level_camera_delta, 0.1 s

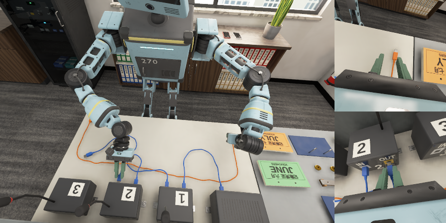R -189 728 228, -5 69 -72, -100 0 8, 15. L 380 725 438, 8 76 64, 99 -1 -12, 36. Base. Camera 789, 3 77 64, 100 -3 0

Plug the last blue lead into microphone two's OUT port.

R499500487500500500485 L500500500 B500500500
